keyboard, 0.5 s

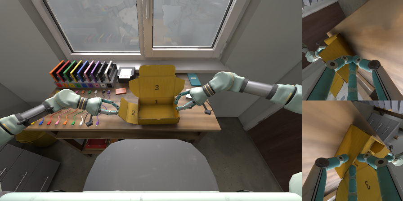R 149 467 364, -71 70 -2, -70 -71 -3, 24, tips 0 -20 147, 17 10 147, -18 10 146. L -184 489 347, 86 50 9, -50 86 -2, 0, tips 0 8 148, 7 -4 148, -7 -4 148. Base. Head 0 49. Camera 536, 0 76 65, 100 0 0

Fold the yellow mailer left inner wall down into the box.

R> x15 L> d42 r22 w2 q1 j6 z15 thumb 0 13 0 index 13 -8 0 middle -13 -7 1
